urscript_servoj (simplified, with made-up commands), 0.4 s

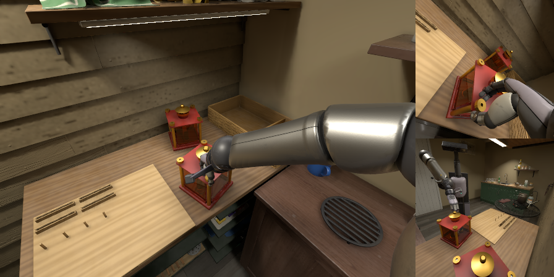R joints 147 14 31 110 -78 -25 64, 510 -12 157, -2 0 -100, 96 28 -2, 30, tips 12 18 104, 20 60 105, 6 61 105, -9 35 52. Torso joints 738. Base. Camera 137 -3 594, 79 -2 -61, -2 -100 0
servoj([2.5703, 0.2386, 0.5425, 1.9284, -1.3527, -0.4333, 1.1124])
rq_move(159)
set_thumb([0.012, 0.018, 0.104])
set_index([0.020, 0.060, 0.105])
set_middle([0.006, 0.061, 0.105])
set_ring([-0.009, 0.035, 0.052])
set_torso([0.738])
set_base([0.000, 0.000, 0.0000])

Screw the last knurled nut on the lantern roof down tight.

servoj([2.1147, 0.6647, 1.0310, 1.7205, -0.9812, -0.7251, -0.3131])
rq_move(156)
set_thumb([0.013, 0.018, 0.104])
set_index([0.020, 0.061, 0.105])
set_ring([-0.009, 0.034, 0.055])
